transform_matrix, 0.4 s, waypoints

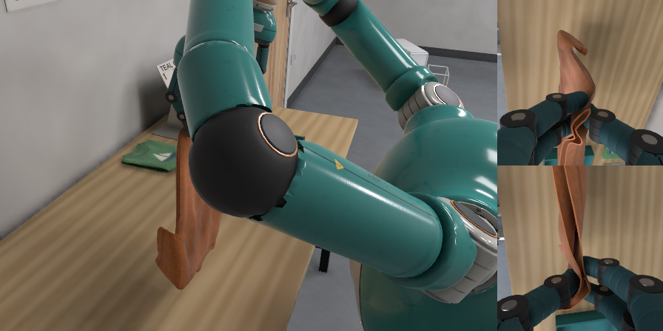R 426 -97 1247, 23 12 -96, 97 -3 23, 0, tips 0 -6 145, 12 5 147, -12 2 147. L 424 128 1251, 25 -12 -96, 97 3 25, 0, tips 0 5 146, 12 -1 146, -12 -6 148. Base. Camera 157 742 1548, 24 -84 -48, -96 -29 3
right matrix: 0.001 0.973 0.233 0.426 0.992 -0.030 0.122 -0.097 0.126 0.231 -0.965 1.247; gripper: 0.000; thumb: 0.000 -0.006 0.145; index: 0.012 0.005 0.147; middle: -0.012 0.002 0.147
left matrix: -0.003 0.969 0.248 0.424 0.992 0.034 -0.122 0.128 -0.126 0.246 -0.961 1.251; gripper: 0.000; thumb: 0.000 0.005 0.146; index: 0.012 -0.001 0.146; middle: -0.012 -0.006 0.148
base: 0.000 0.000 0.000

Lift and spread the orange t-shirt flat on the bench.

right matrix: 0.004 0.933 0.359 0.361 0.995 -0.041 0.095 -0.075 0.103 0.357 -0.929 1.249; thumb: 0.000 0.026 0.124; index: 0.012 -0.021 0.132; middle: -0.012 -0.023 0.131
left matrix: 0.004 0.925 0.379 0.359 0.995 0.035 -0.097 0.152 -0.103 0.377 -0.920 1.253; thumb: 0.000 -0.027 0.123; index: 0.012 0.024 0.131; middle: -0.012 0.023 0.131
